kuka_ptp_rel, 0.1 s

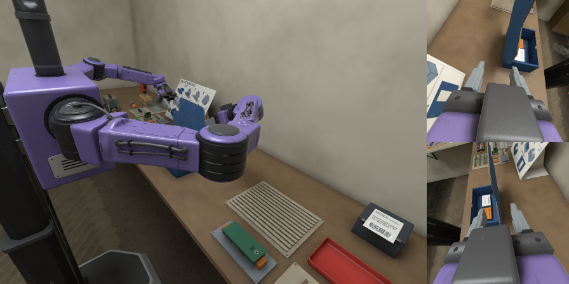R joints 92 57 86 94 -15 -67 -54, 536 -112 249, -1 86 -50, 100 1 0, 55. L joints 101 59 63 73 5 -86 -70, 568 277 191, 1 -84 -55, -100 -3 3, 58. Torso joints 755. Base. Camera 31 -711 563, 57 68 -46, 78 -63 5

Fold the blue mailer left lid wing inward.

R: PTP_REL {A1 -0.13, A2 -0.28, A3 0.01, A4 -0.49, A5 0.25, A6 -0.31, A7 -0.10}
L: PTP_REL {A1 -1.07, A2 -1.48, A3 0.12, A4 -1.39, A5 0.85, A6 0.26, A7 -0.80}
L: GRIP(61.1)
